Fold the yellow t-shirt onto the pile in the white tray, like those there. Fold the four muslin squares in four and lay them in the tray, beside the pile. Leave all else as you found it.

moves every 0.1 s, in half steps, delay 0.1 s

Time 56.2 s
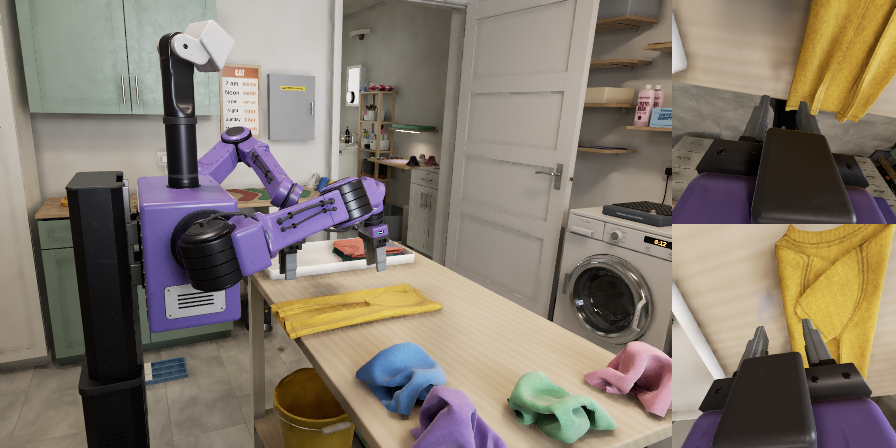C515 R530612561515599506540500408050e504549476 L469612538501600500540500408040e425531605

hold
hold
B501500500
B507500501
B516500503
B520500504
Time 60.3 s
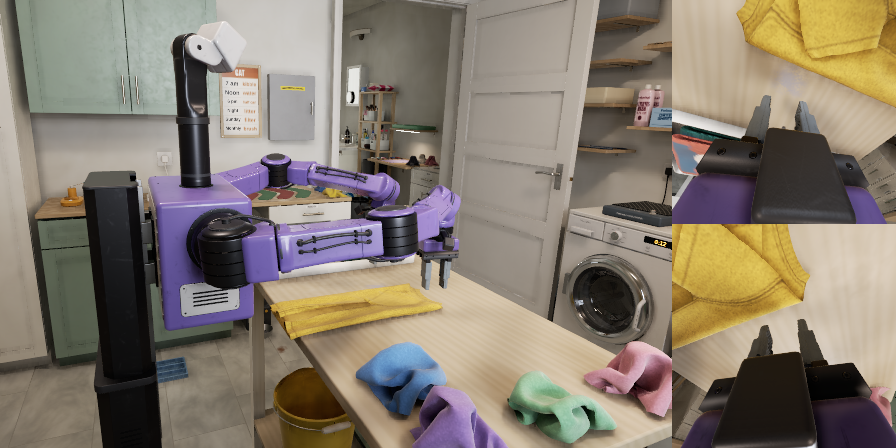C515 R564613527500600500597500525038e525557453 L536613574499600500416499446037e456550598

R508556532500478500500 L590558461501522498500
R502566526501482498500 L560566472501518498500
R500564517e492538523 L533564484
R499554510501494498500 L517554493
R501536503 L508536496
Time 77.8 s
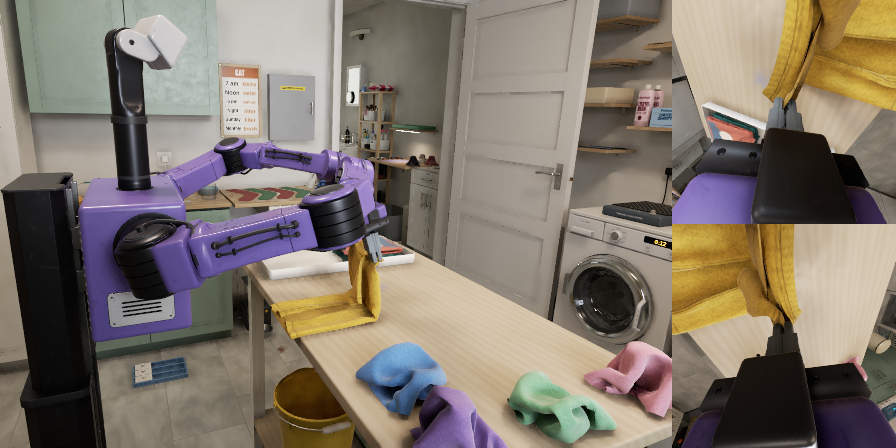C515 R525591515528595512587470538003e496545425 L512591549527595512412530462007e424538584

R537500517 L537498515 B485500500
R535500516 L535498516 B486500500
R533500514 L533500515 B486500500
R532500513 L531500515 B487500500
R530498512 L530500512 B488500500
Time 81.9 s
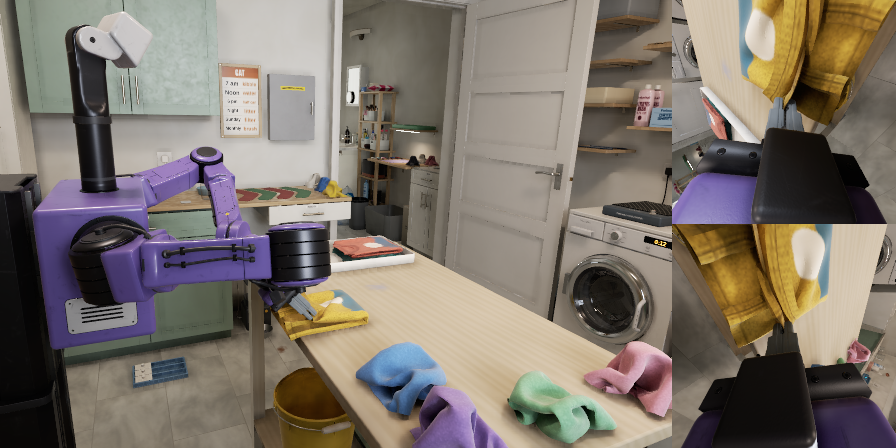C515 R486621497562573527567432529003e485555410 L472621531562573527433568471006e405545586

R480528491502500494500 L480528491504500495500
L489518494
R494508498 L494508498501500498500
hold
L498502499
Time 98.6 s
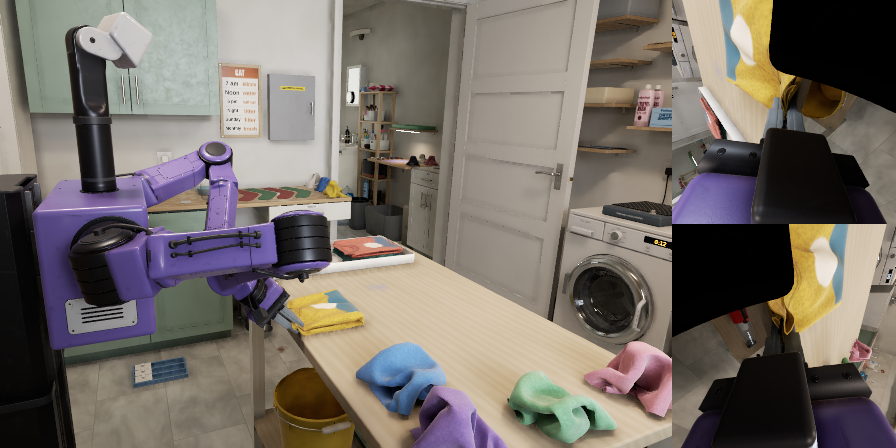C515 R479628497566569529563428528008e485553419 L467628526566569529437572472009e414541576

R516450503e498476476 L514450507
R521434507e495468473 L520434509e467466516
R528424510e493464470 L527424514e461464516
R535422514e491464471 L533422515e461466516
R540422518e490466473 L540422518e464470513
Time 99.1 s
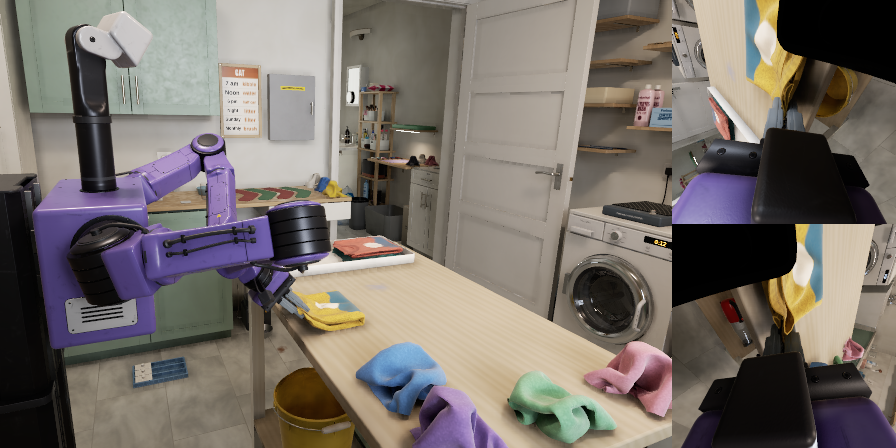C515 R484616499566569529564428528008e484547414 L471616528566570529436572472009e408534579

R544424519e491470478 L546424520e466474512
R548426521e492474480 L550428521e471478509
R550428521e493478485 L549430523e475482506
R552430522 L551432524e480484504
R554434523 L555432525e484488503
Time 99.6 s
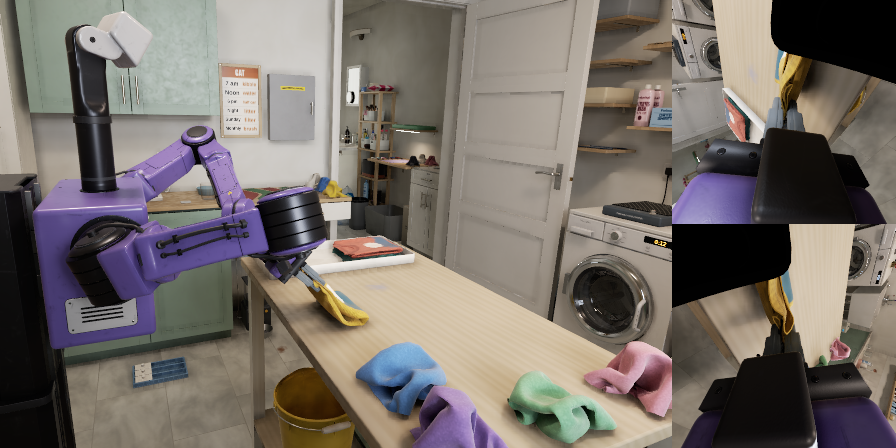C515 R493601503566570529564428528008e482542410 L481602533566570529436572472009e402529581

R559438525501500498500 L559438526501500498500e491492501
R563442526 L562442528e498496499
R567446527501500496500 L564446528501500496500e503498497
R566446529502500494500 L566446529e506498494
R562444528 L562444528504500495500e506498494
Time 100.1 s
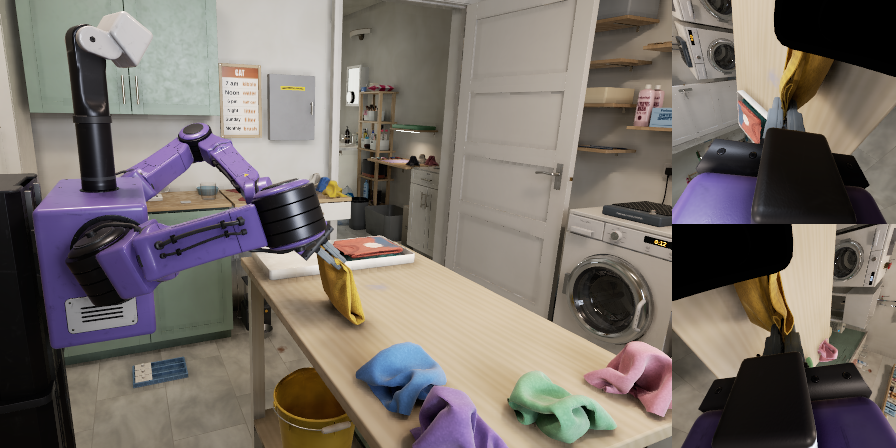C515 R506589508567569529563427528008e482540410 L493590538566569529437572472009e401528581

R555438523504500495500 L557438526
R548430521504500495500 L548430521502500494500
R539424516504500495500 L540424518502500494500
R530426512502500494500e494482506 L530426512502500494500
R520432509e494484504 L520432509502500494500
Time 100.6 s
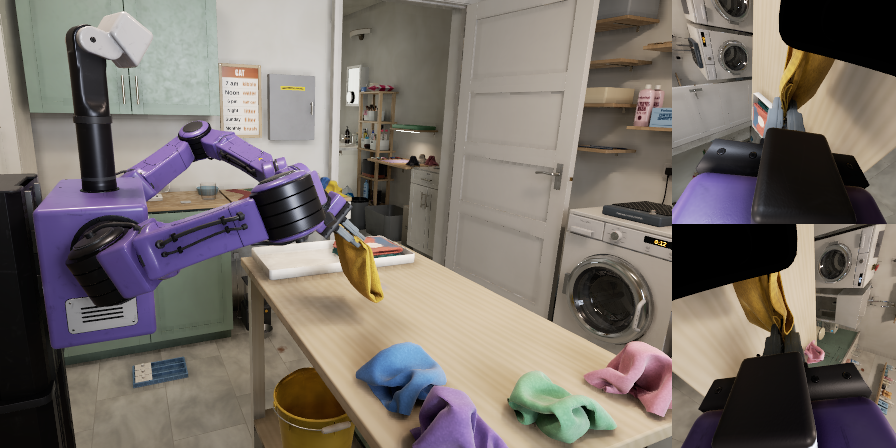C515 R515576512569566530561425526008e481536412 L503576542568567530439575473009e402526579

R513446506501500496500 L513446506
R508458503 L507458504
R504474501 L504474501
R502486501501500498500
hold
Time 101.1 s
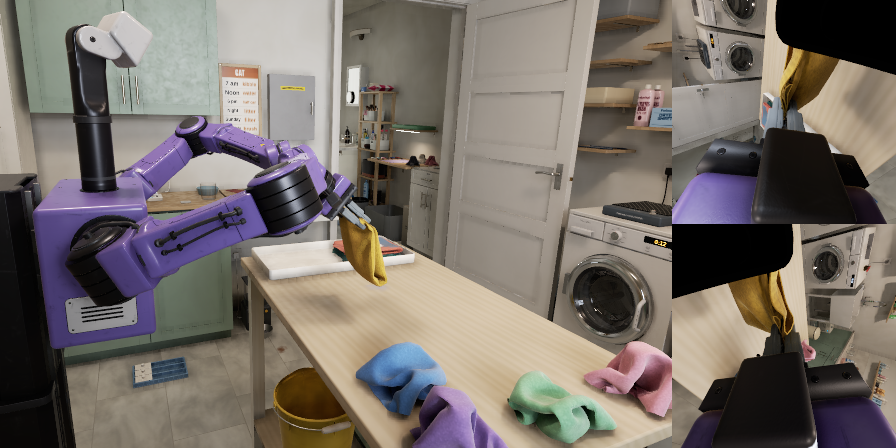C515 R517568513570565531559424526008e480534412 L505569543570565530440576474009e401524578

hold
hold
hold
hold
hold
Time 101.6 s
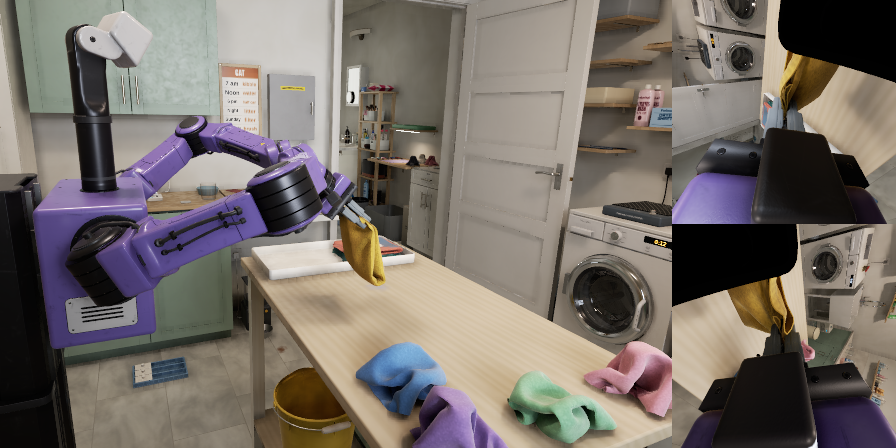C515 R517568513570564531559423526008e480534412 L505568543570565530440576474009e401524578

B500500503
B500500510
B500500520
L497500503 B500500530
B500500540
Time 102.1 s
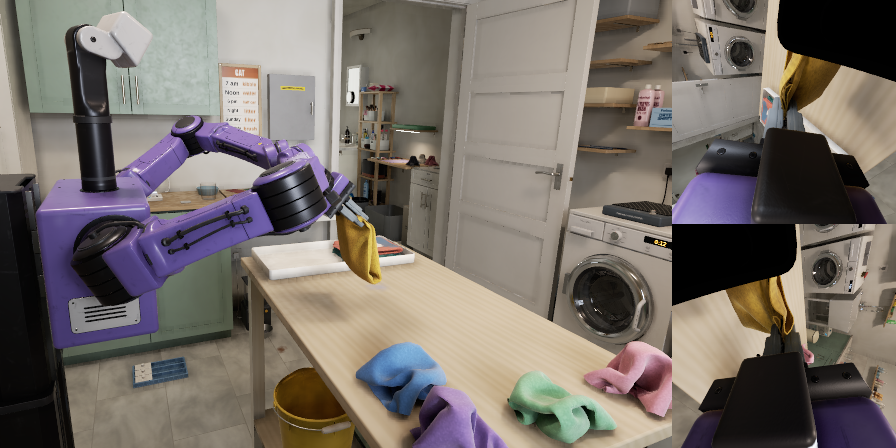C515 R515568519569564534558423528008e481534415 L502568548568565533441576472009e398524578

R497498503 B500500548
L497498503 B500500556
B500500562
R497500501 B500500568
B500500573
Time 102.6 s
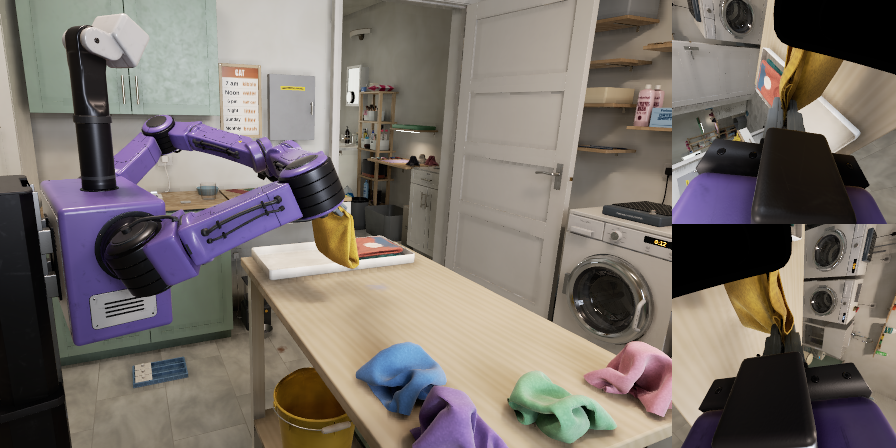C515 R502568546561564546551423539008e489534436 L482568572560565546448576461009e376524581

L497500501 B500500578
B500500581
B500500582
B500500583
R500498500 L500498500500498500500 B500500583
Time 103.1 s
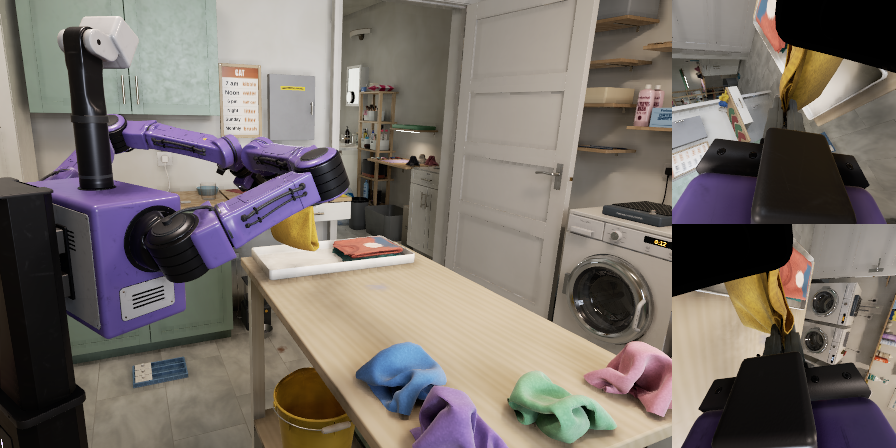C515 R472568580545564562538423552008e492534471 L446568600545565561462576447008e343524578

B500500581
B500500577
B500500574
B500500569
B500500563
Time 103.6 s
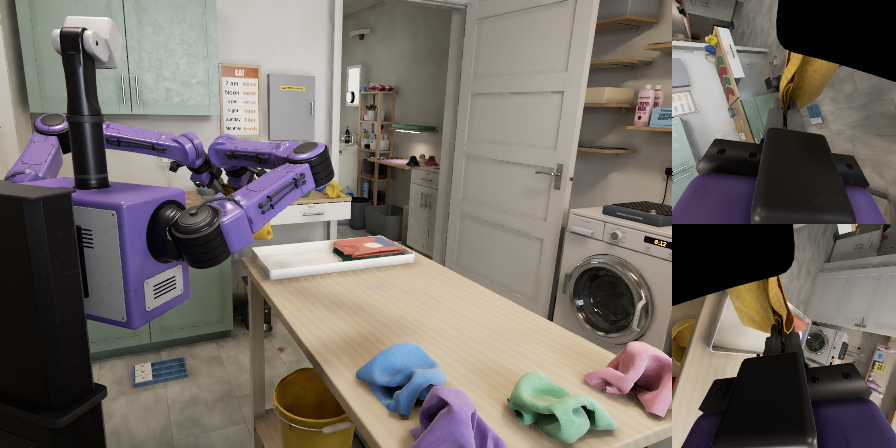C515 R432568606524564573520423561008e483534511 L401568616523565572480576438008e307524561

R501500498 L501500498 B500500555
B500500548
R503500497 L503500499 B500500539
Le499506504 B500500530
B500500521
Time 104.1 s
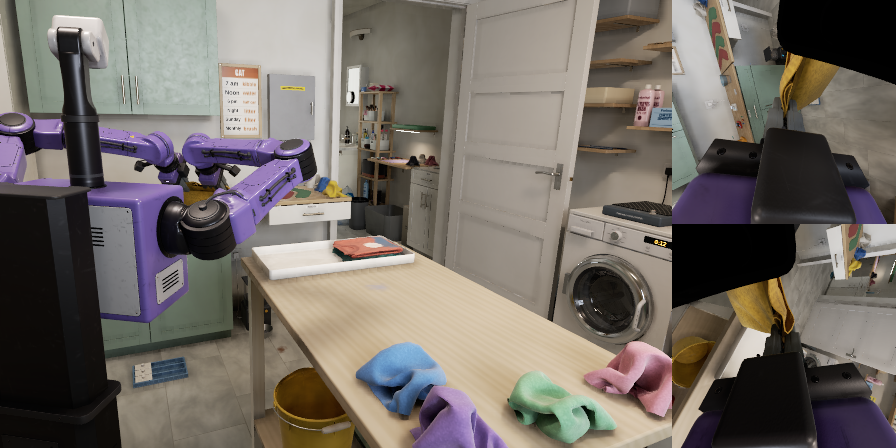C515 R409568613512564576510423563008e475534527 L377568619511565575490576436008e294524550

R504500499 L503498499 B500500511
R504500499 L504500499 B503500503
L504500499500500500500 B511500500
B522500499
B534500500
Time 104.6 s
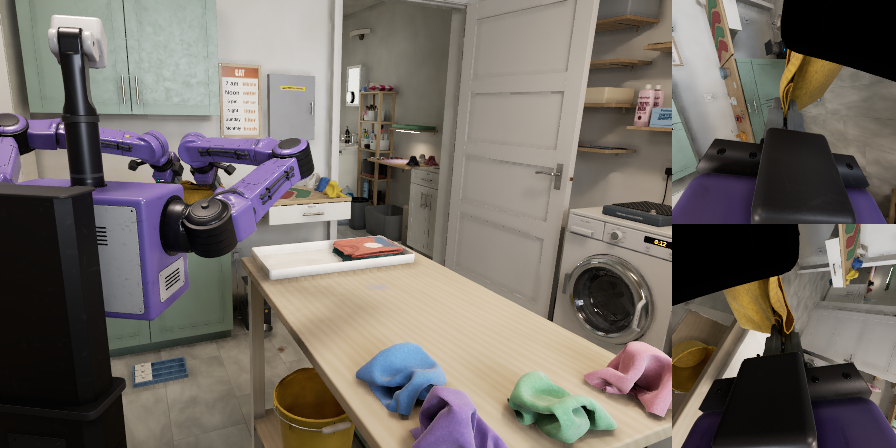C515 R406567617509564576508423563008e474534535 L374567622509565576492576436008e291524552

B544500500
B553500500
B560500500
B565500501
B566500501
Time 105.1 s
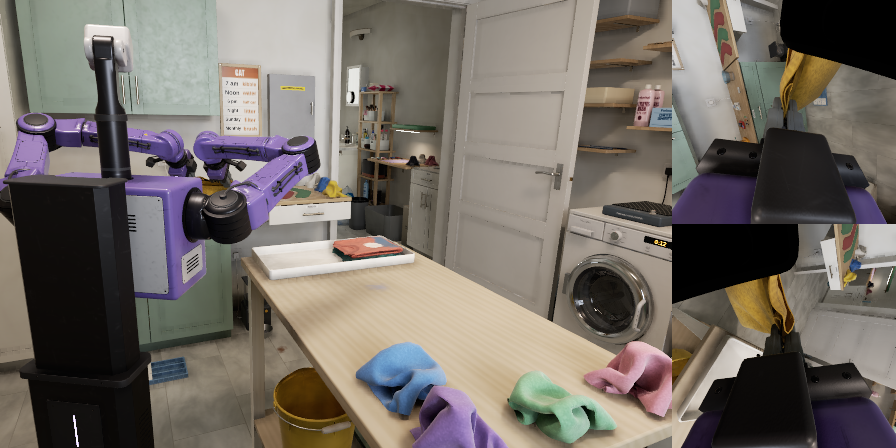C515 R409568643509564576508423564008e476534556 L377568648509565575492576436008e294524573

B566500500
B564500500
B560500501
B553500501
B544500500
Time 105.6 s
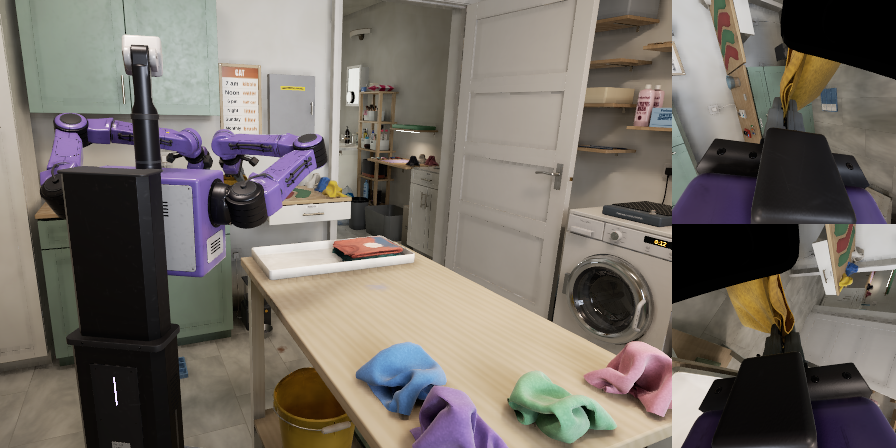C515 R413568680509565576508424564008e481534596 L381569685509565575492576435008e298524613

B534500500
B523500500
B511500500
B502500496
B499500487
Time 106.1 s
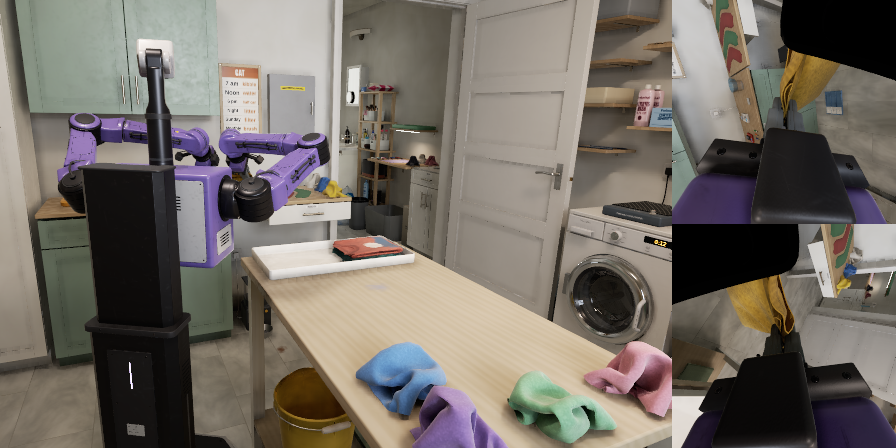C515 R415568690509565576508424564008e483534606 L383569695509565575492576435008e300524623

B499500476
R504500501 L504500501 B500500465
R506502502 L505502504500500500500 B500500455
B500500445
R503498497 L503498497 B500500438
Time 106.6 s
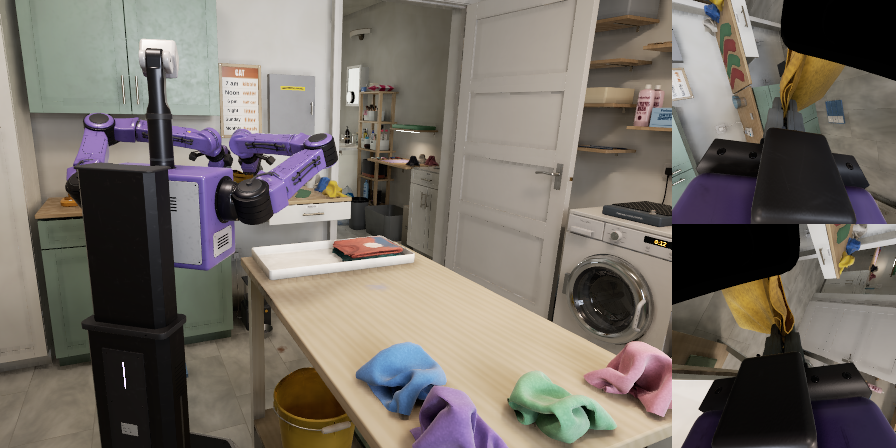C515 R435568684520564574517424562008e491534591 L404569693520565573483576437008e312524634

B500500431
B500500426
R503500499 B500500422
B500500420
L501500498 B500500419
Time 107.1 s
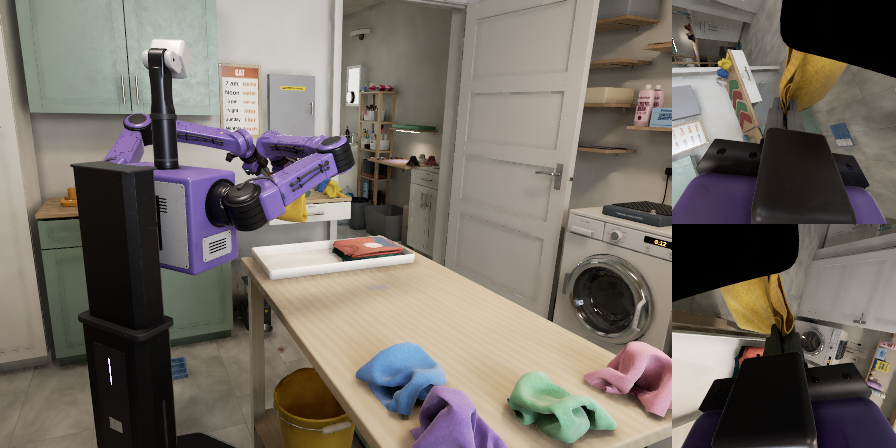C515 R472568664539564566533423555008e501534560 L445568681539565565467576444008e340524649

R499498497500502500500 B500500420
B500500422
B500500426
L498500499500502500500 B500500431
B500500438
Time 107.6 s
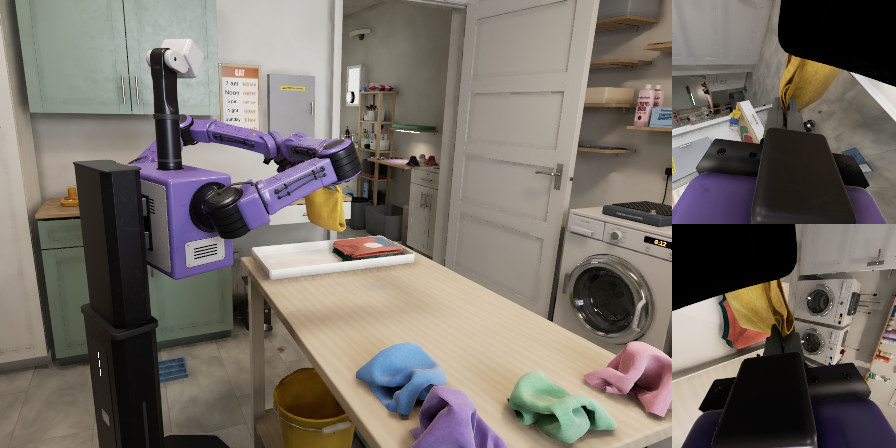C515 R503568634556564552547424544008e501534526 L482568658556565552453576456008e372524657

L497498501 B500500446
B500500455
R499500502 B500500464
R499500504 L497500503 B500500475
B500500486
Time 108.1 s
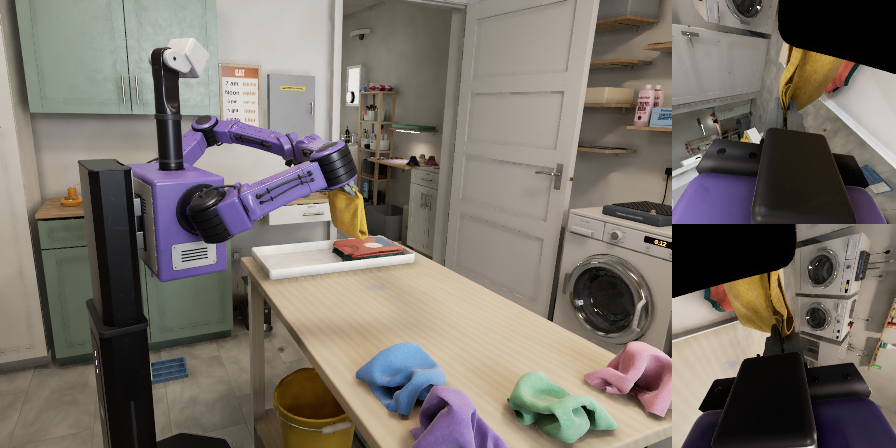C515 R516568614564564542554423536008e497534508 L499568641563565542446576464008e390524657

R497500503500500500500 L497500503
hold
hold
L498500499502500501500
hold
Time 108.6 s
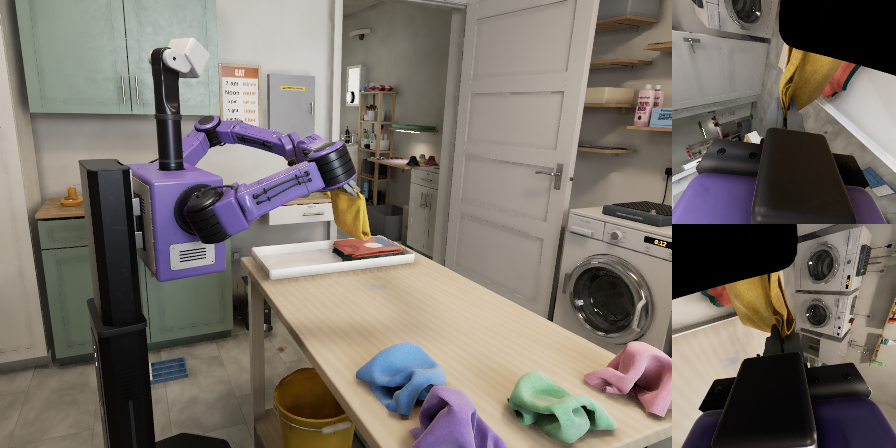C515 R516568613564564542554424535008e497534507 L499568640564565541446576464008e391524657

hold
hold
hold
hold
hold
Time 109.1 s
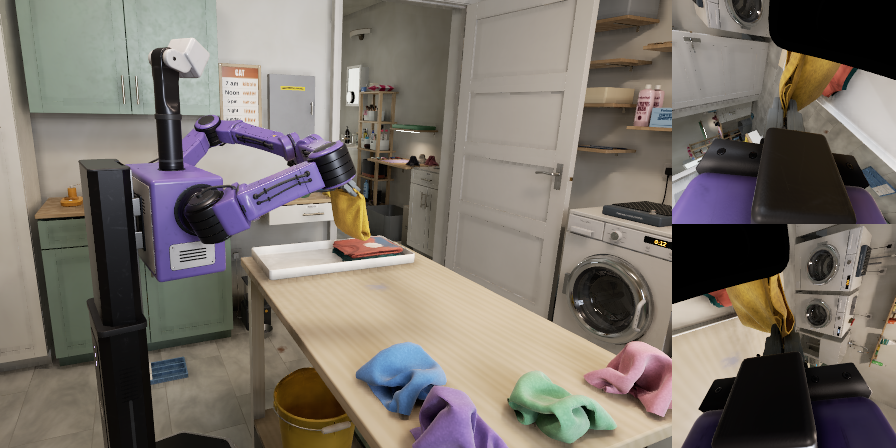C515 R516568613564564542554424536008e497534507 L499568640564565542446576465008e391524657

hold
hold
hold
R508500507500502500500 L511500510500502500500
R519500517500504500500 L525500519500504500500
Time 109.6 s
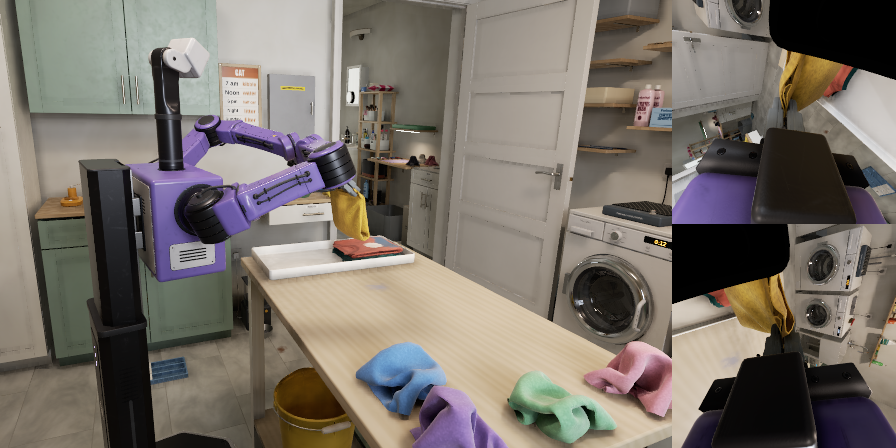C515 R516568613564564542554424535008e497534507 L499568640564565542446576465008e391524657

R534500531501506498500 L543502534501506498500
R545502541501508498500 L557502545501508498500
R554502546503510499500e496514549 L566500554503510497500e528532505
R557500549503510499500e494516553 L570500556503510497500
R559500550503510497500e491516556 L570500556501512496500
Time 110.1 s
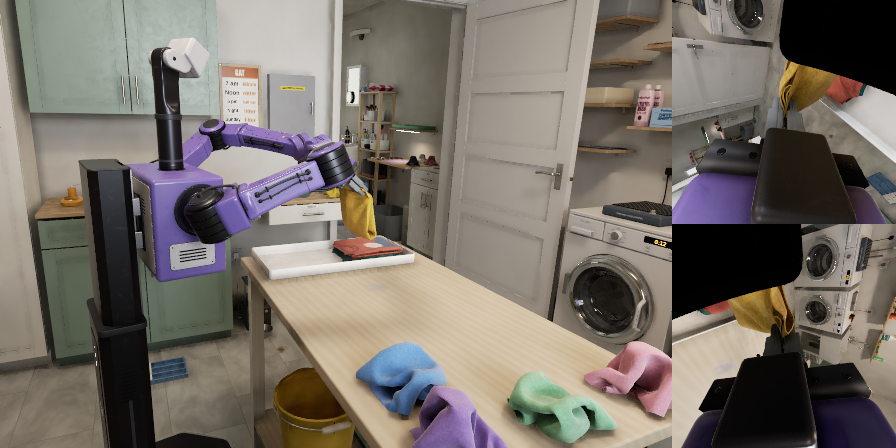C515 R524568620566564539555423533008e496534514 L509569648566564539445577467008e394527657

R559500550503512497500e488516559 L572500556501512496500
R560502548503514497500e485518562 L572500554501514496500
R562504547503514497500e482520564 L573500553503514497500
R567506544503512497500e480522563 L577504547504514495500
R573510540501510496500e480526559 L579508542501512496500
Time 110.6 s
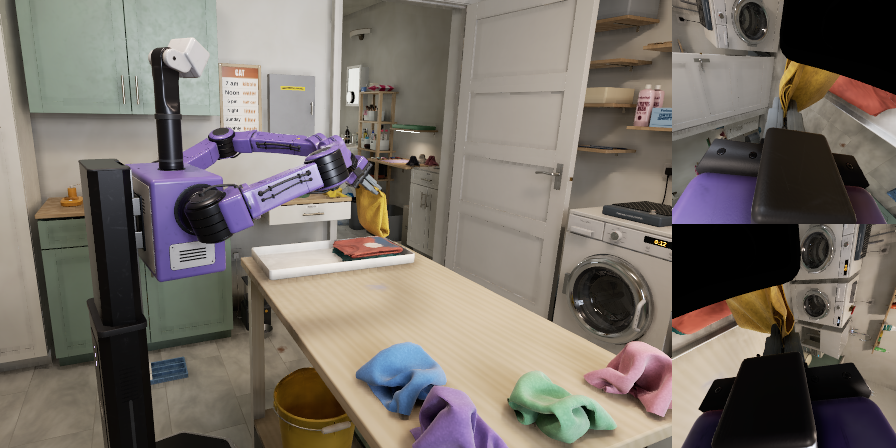C515 R538569630570563533557422527008e493539528 L525569660570563533443578473008e404536656

R574518536e481532555 L578516537501508496500
R572528531 L573526534
R554540523 L553540524
R532548513 L532548513
R511546504 L513546505
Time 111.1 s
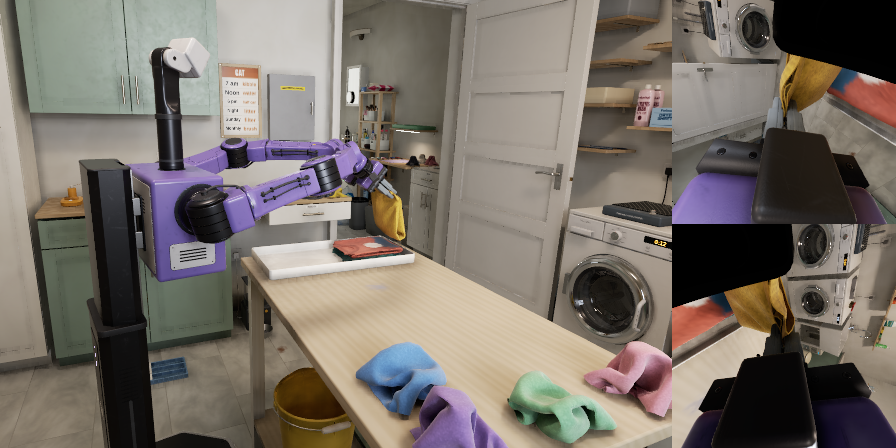C515 R550575636572562531557422525008e490545538 L538575666572562531443578475008e414543650

R502538501 L502538501
R498524499 L496524499
hold
hold
hold
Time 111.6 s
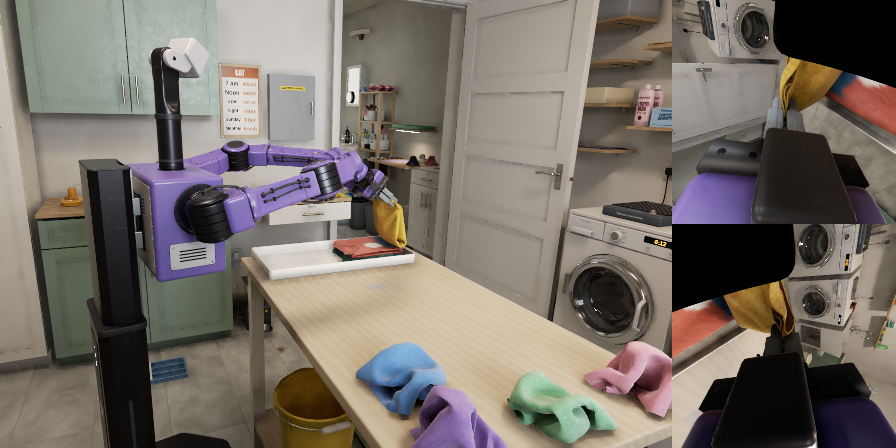C515 R550580637572562532556421525008e490547538 L538580666572561531444579475008e414545651

hold
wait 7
R493506496503502499500 L495506496
R486514491 L488516492503500499500
R475526485503500497500e517504476 L477526488503500497500
R466532482502500494500e518506472 L465532484504500495500
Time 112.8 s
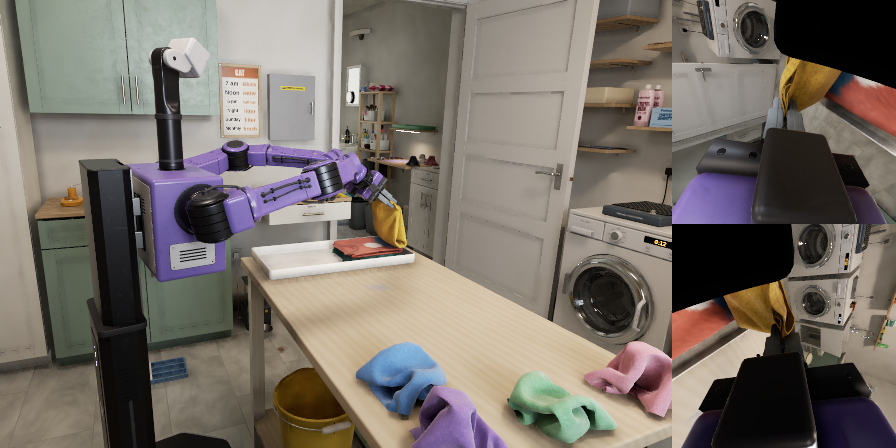C515 R549581636573561532556421524008e491546537 L537582665572561532444579476008e413545651

R458538481502500494500 L458536481e463500534
R454540480 L455538478502502494500
R454540480501502496500 L454540480
R454540480503500497500 L454542480502500494500
R456542481504500495500 L456542481
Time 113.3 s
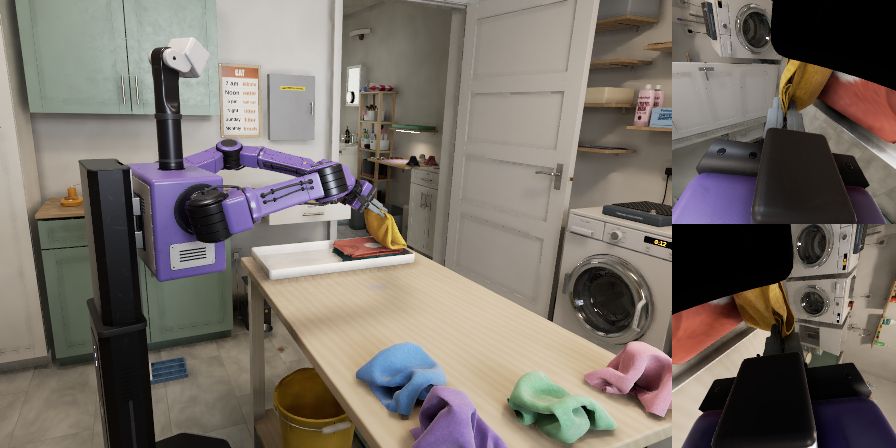C515 R540590632575558533553418523008e494547531 L527590661575558533447582477008e405544659

R456542481 L456542481501500496500
R458544481501502496500e507514492 L457544479501500496500
R458546481501502496500 L458546481502500494500
R459548484501502496500 L460548482
R463550483501500496500 L463550483503502497500
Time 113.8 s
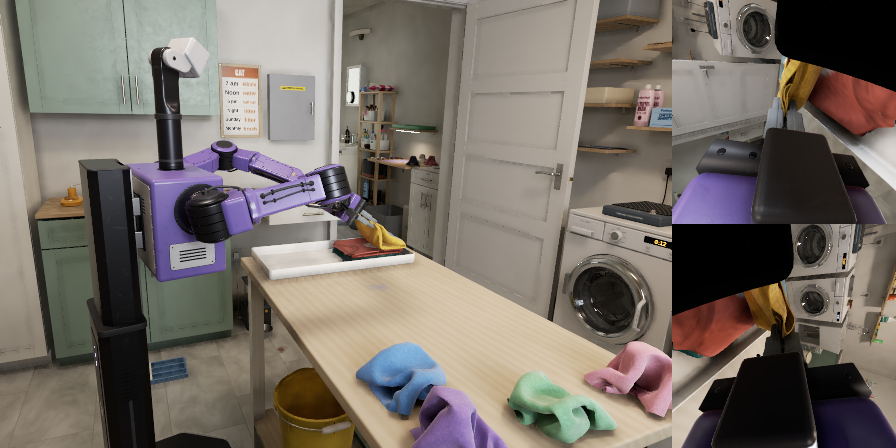C515 R532598628576555533551417522008e496548528 L520598658576555533450583478008e400546662

R465552484501500496500 L467552485e484528516
R469554485 L469554485e487534514
R470556488 L470556488501500498500e489536513
R472556488501500498500 L472556488
R476552490 L476552490501500498500
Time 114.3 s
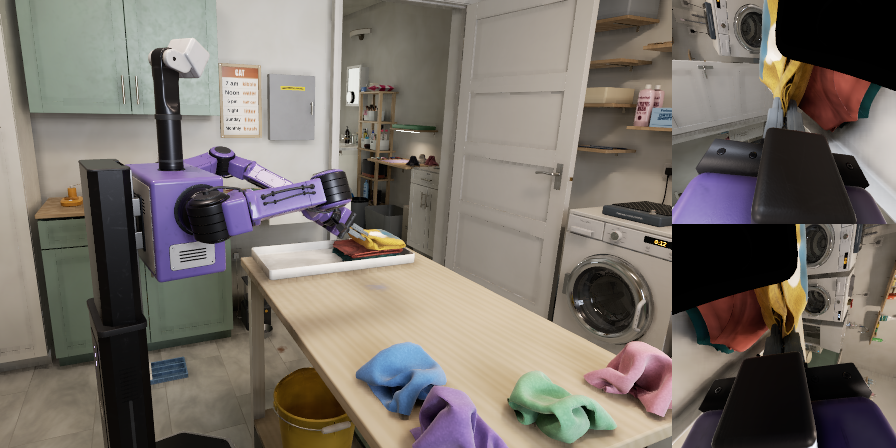C515 R525610625578553534549415521008e496552529 L512610655577554534451584479008e397552666

R478548490 L478548490
R484538492 L484538492
R489530496e501520503 L489530494
Re502518501 L492518497
R496512499 L496512499
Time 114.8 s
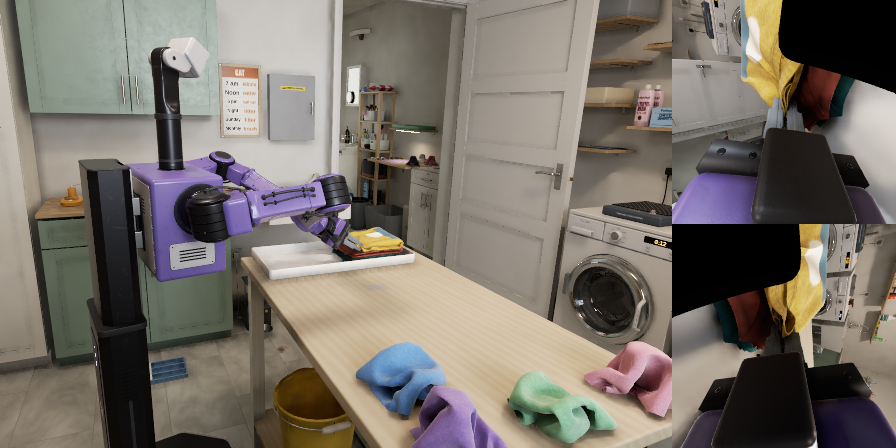C515 R522617624578552534548415521008e496555530 L509617653578553534451585479008e396556667

hold
hold
hold
hold
R502496501499500504517 L503492503500500500517
R504486501499500504529 L504484506499500502529
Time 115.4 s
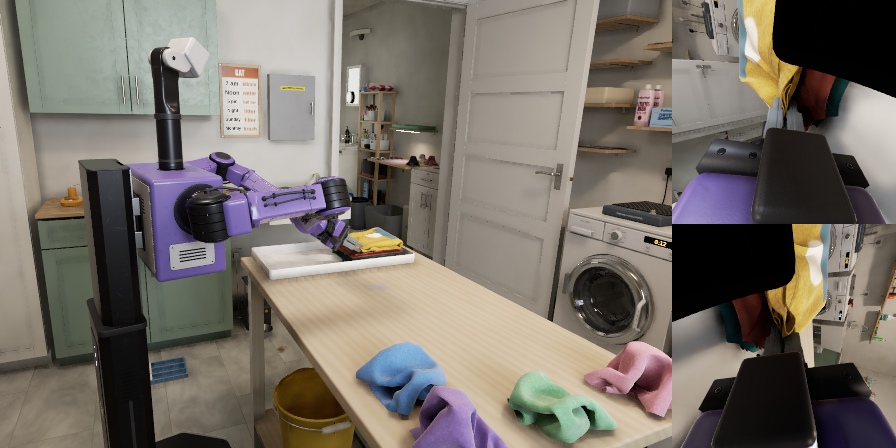C515 R522617624578552534548415521008e496556530 L509617653578553534452585479008e396557667

R500488500 L501484504
R498490499 L497488501
R489490494 L489488496
R480490491 L478490490
R472492488 L471492486
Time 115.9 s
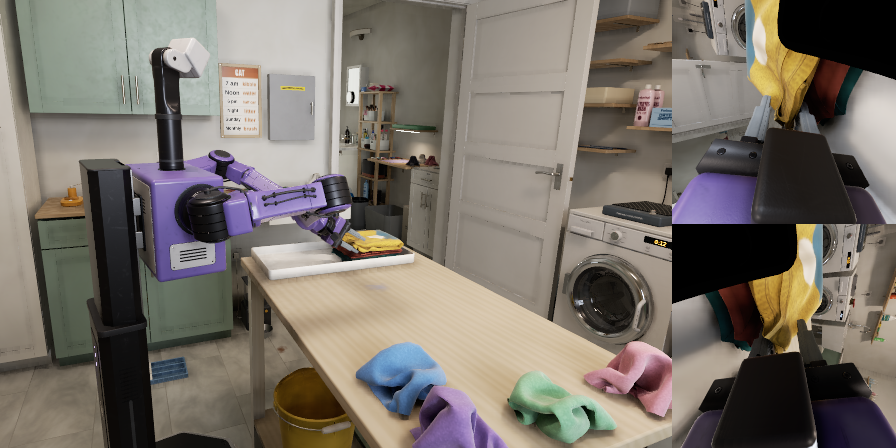C515 R521615623577554534549416521037e497554529 L508614653577554534451584479037e394554667

R468494487500500500503 L468496487
R470498488 L471498486
R471500486 L470500488500498500503
R471498486 L471498486
R469498485 L469498485
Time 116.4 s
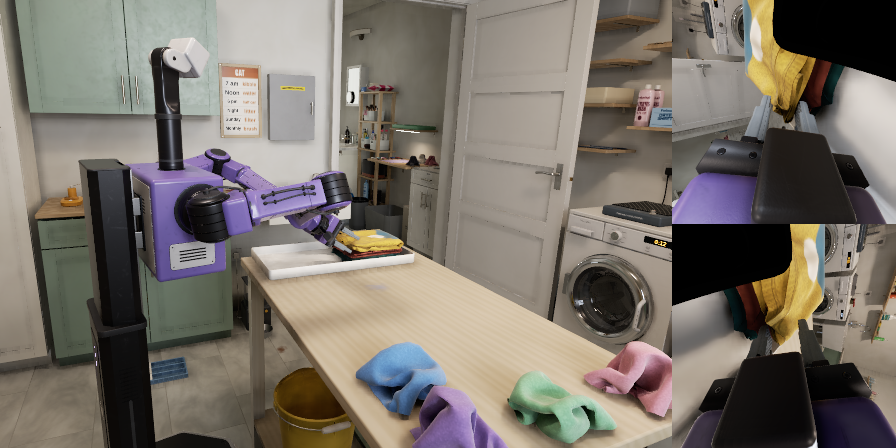C515 R515614621577554534549416521040e496552528 L502614651577554534451584479040e391553669

R468498487e501500496 L468498487
R468496487499500502505 L468496487500500500505
R465492484496500507500 L465492486498500506500
R461482478493500514510 L459484484495500515509e475482506
R449466470490500524500 L446468479490500524500
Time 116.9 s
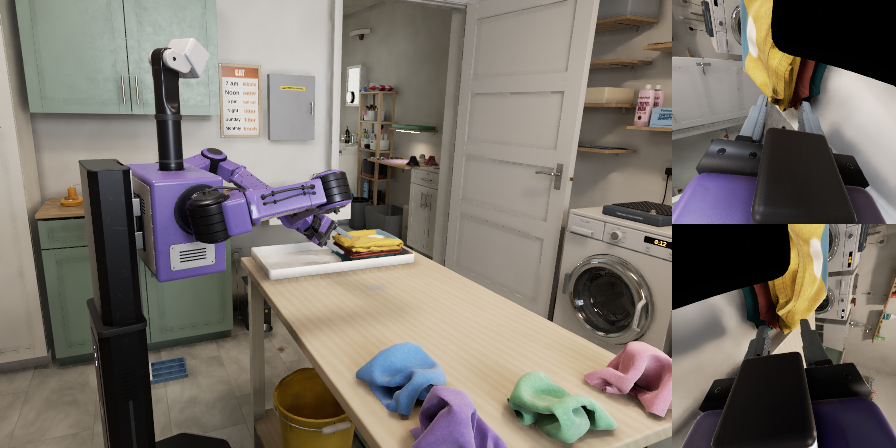C515 R509613618577555534550416522045e497551528 L497613648577554534451584478045e387553670

R442450461486500533507e505462466 L436450478486500533507
R444436460484502539500e505460460 L435438480483498538500
R452430460486506542503 L442430484478494539503
R466426465490510543500 L454428486475490536500
R477426469494516542503 L465426490472484533503
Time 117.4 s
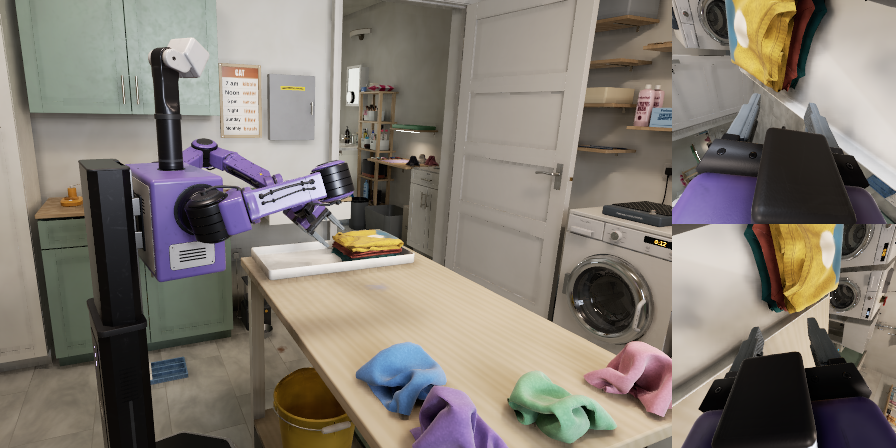C515 R499604611564572528567431527064e497544521 L485604645564571529435570470064e380544670

R484422471496522541500 L472422495473480531500
R488418473497524539500e493462472 L478418497471478530500e505454480
R494420475498522537500e494468475 L482418498474478527500e506460481
R498426476499518534503e495474477 L485426499477480524503
R502438482499516527500e494476481 L491438501481484519500
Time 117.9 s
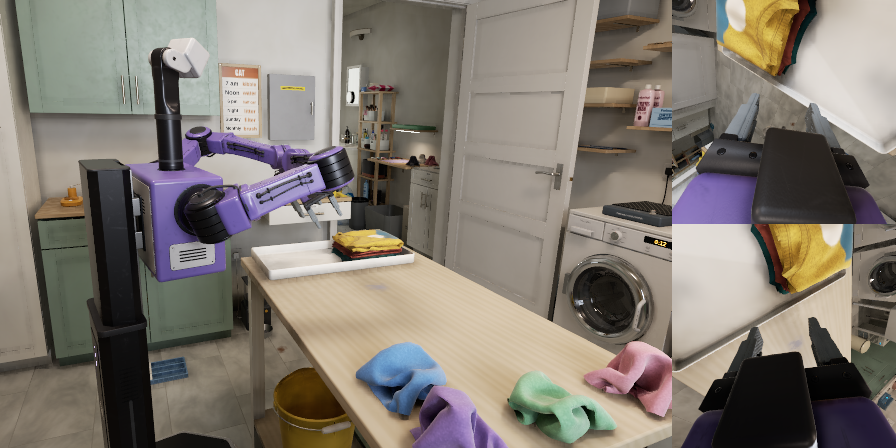C515 R496588605544588518586452519067e496536515 L479589644544587521428548450067e379534667

R503452486499512521500e494482487 L495452502485488514500
R501470492 L497468501
hold
hold
hold
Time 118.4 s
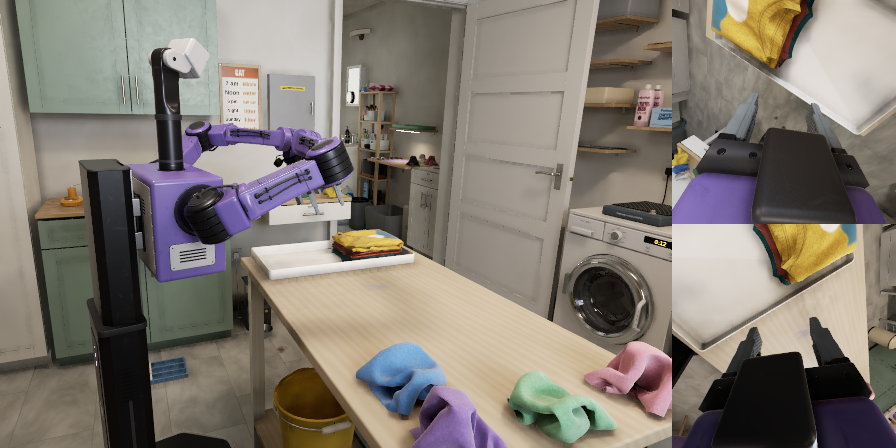C515 R496579603533593515593465513070e495533512 L478579644534593515428536441070e380530664

hold
hold
B500500497
B500500491
B500500484
B500500478
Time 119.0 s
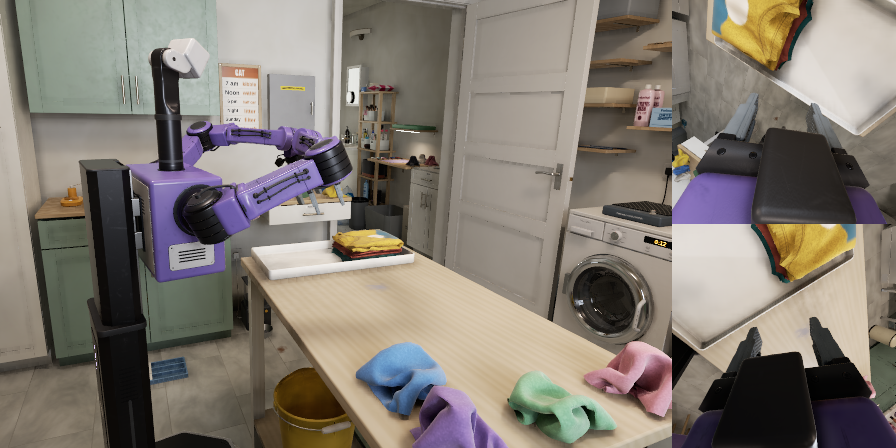C515 R497579601534593514593465511070e495533511 L479579643535593515427536442070e381530664

R503500497 L503500497 B500500472
B500500466
B500500460
B500500455
B500500449
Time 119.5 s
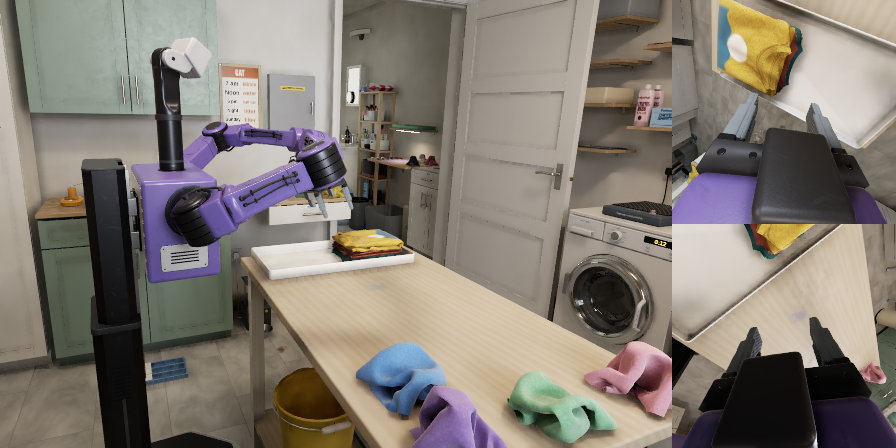C515 R504579584535593509594465498070e490533495 L493579628536593510420536452070e400530663

B500500444
R499500497 B500500439
B500500435
L501498498 B500500431
B500500428
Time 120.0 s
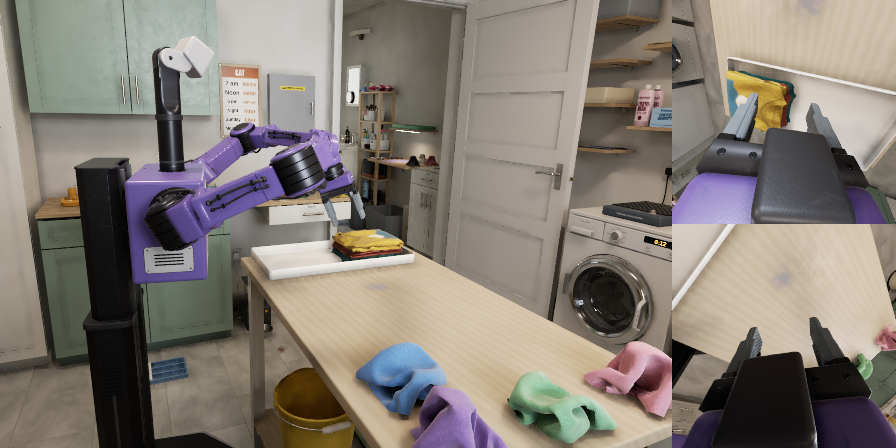C515 R511579555536593501591465477070e476533472 L510579600538593501411536472070e427530656

B500500424
L499500497 B500500421
B500500418
R501500498500502500500 B500500417
B500500415
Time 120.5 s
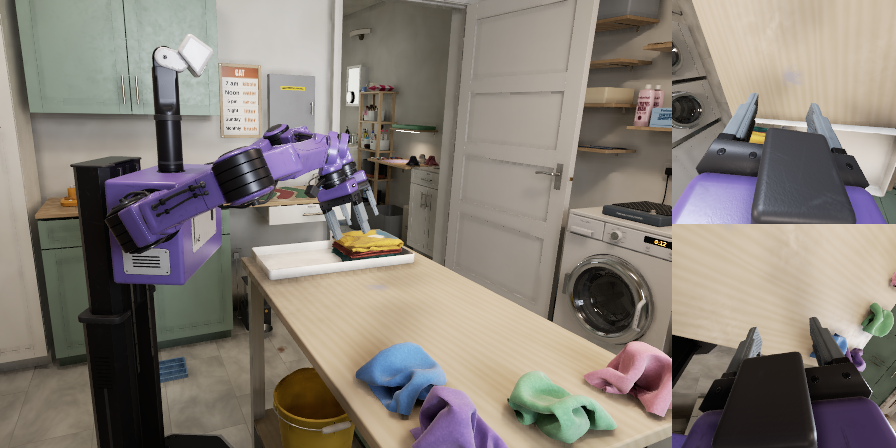C515 R510579521535593492581465454070e458533452 L521579565536593491407536496070e452529642

B500500414
R498498499 B500500413
B500500412
B500500412
B500500414
